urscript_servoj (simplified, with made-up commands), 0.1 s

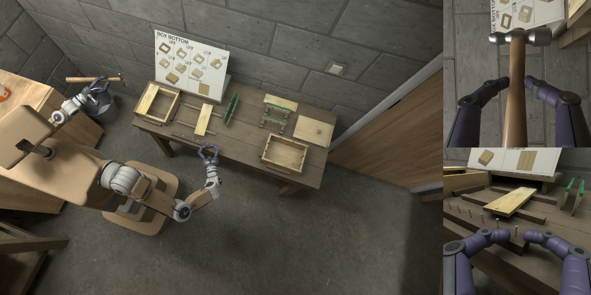R joints -15 43 16 68 -43 42 107, 393 -464 26, 86 48 -14, 49 -87 0, 14, tips 0 -16 130, 0 15 131. L joints 4 24 -24 121 0 -24 24, 499 149 211, 90 -43 0, 0 0 -100, 15, tips 0 16 145, 0 -16 146. Torso joints 511. Base. Camera -18 -709 1385, 29 11 -95, 34 -94 -1
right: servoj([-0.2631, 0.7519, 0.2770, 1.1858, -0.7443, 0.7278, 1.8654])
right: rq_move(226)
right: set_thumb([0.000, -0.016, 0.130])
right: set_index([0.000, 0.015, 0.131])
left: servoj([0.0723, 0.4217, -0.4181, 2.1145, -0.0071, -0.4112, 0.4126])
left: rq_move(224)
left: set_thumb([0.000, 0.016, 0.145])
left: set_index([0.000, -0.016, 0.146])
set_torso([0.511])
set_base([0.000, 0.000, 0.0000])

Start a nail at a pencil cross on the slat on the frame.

right: servoj([-0.2551, 0.7500, 0.2714, 1.1828, -0.7432, 0.7227, 1.8649])
right: set_index([0.000, 0.016, 0.130])
left: servoj([0.0711, 0.4206, -0.4178, 2.1141, -0.0052, -0.4059, 0.4135])
left: rq_move(254)
left: set_thumb([0.000, -0.011, 0.131])
left: set_index([0.000, 0.023, 0.122])
set_base([0.000, 0.000, 0.0001])
